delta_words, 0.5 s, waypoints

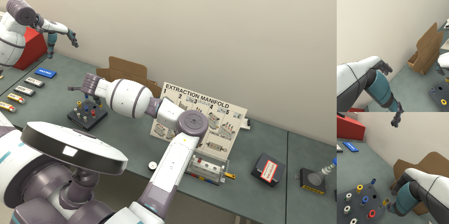R -251 924 847, 0 100 5, 5 -5 100, 14, tips 22 34 154, 23 82 155, 8 54 93. L -437 742 986, 0 100 0, -62 0 -79, 119, tips 21 14 152, 30 -130 154, 6 -130 154. Camera 1063, 8 76 65, 99 -11 0

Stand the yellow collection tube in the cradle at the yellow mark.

R left 4 down 34 away 4 open 1t499500500i500500500m500500500 L right 0
